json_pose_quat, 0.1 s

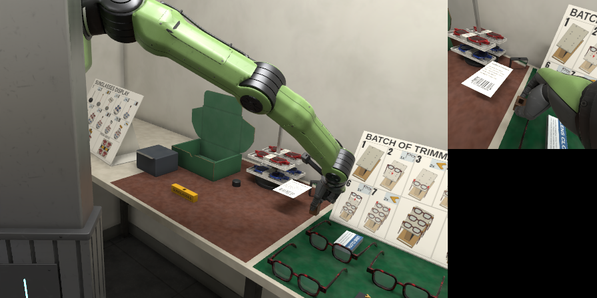R 132 -702 73, 22 24 -95, 73 -69 0, 9, tips 15 29 124, 15 62 125, 7 44 64, -10 42 56. Base. Camera -805 -315 578, 94 -10 -34, -8 -99 7
{"arm": {"position": [0.132, -0.702, 0.073], "rotation": [0.067, -0.906, -0.390, -0.150], "gripper": 0.009, "thumb": [0.015, 0.029, 0.124], "index": [0.015, 0.062, 0.125], "middle": [0.007, 0.044, 0.064], "ring": [-0.010, 0.042, 0.056]}, "base": [0.000, 0.000, 0.000]}

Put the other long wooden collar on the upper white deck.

{"arm": {"position": [0.133, -0.701, 0.096], "rotation": [0.063, -0.907, -0.389, -0.149], "gripper": 0.000, "thumb": [0.017, 0.048, 0.118], "index": [0.018, 0.044, 0.119], "middle": [0.007, 0.045, 0.063], "ring": [-0.010, 0.041, 0.057]}}
